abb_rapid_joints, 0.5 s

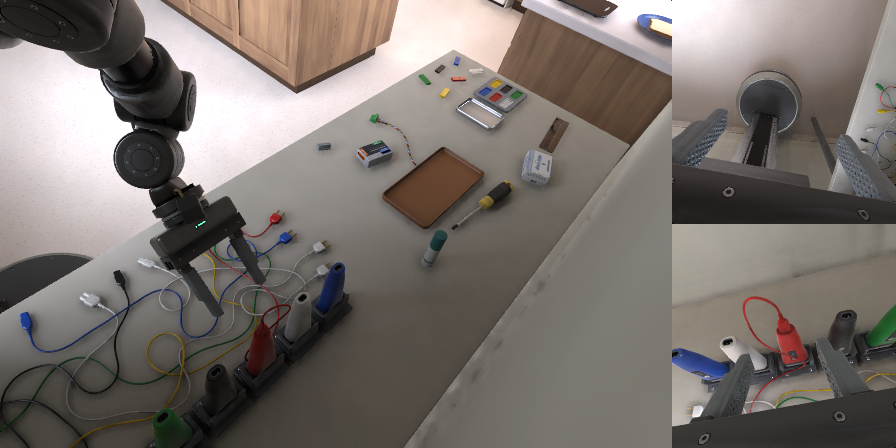R joints -30 129 -16 135 -72 -38 58, 282 -674 180, 8 -76 -64, -99 -10 0, 64. L joints 160 -6 -120 94 -36 65 -155, 385 -41 442, 0 0 -100, 0 -100 0, 110. Torso joints 753. Camera 117 -958 735, 50 40 -77, 74 -66 13
T_ROB_R: MoveAbsJ [-29.7,128.8,-15.8,134.8,-71.6,-38.4,57.9], vmax, fine, tool0;
T_ROB_R: g_MoveTo 64.1;
T_ROB_L: MoveAbsJ [159.7,-6.5,-120.2,94.4,-36.2,65.5,-154.7], vmax, fine, tool0;
T_ROB_L: g_MoveTo 110.0;
Set_torso [752.8];

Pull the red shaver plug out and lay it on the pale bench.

T_ROB_R: MoveAbsJ [-36.2,130.2,-18.1,130.6,-67.9,-43.2,58.5], vmax, fine, tool0;
T_ROB_R: g_MoveTo 26.1;
T_ROB_L: MoveAbsJ [159.8,-6.5,-120.2,94.3,-36.2,65.5,-154.6], vmax, fine, tool0;
